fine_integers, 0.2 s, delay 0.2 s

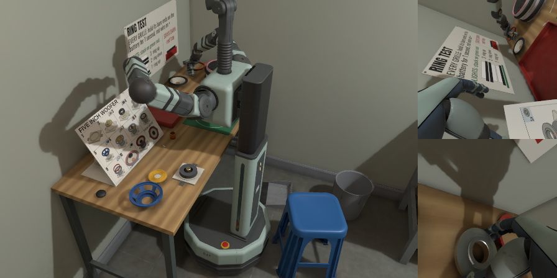R 561 -576 13, 0 1 -100, 73 -68 0, 67, tips 13 0 105, 20 80 106, 6 79 105, -8 34 50. L 461 131 308, 40 -8 -91, -35 91 -24, 81, tips 13 11 103, 20 -88 104, 6 -90 105, -8 -34 55. Base. Camera -523 1271 1089, 36 -71 -61, -89 -46 1
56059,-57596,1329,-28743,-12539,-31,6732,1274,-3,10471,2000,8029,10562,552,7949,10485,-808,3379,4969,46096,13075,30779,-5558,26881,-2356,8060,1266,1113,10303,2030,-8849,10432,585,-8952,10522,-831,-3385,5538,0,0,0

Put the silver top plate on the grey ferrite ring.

55256,-53661,5702,-28353,-13318,-12,5234,1369,2099,10469,1894,7057,10650,555,6795,10401,-808,3480,4806,46055,13043,30815,-5558,26872,-2371,8060,1271,1116,10319,2025,-8868,10426,578,-9040,10519,-829,-3385,5548,1,1,0
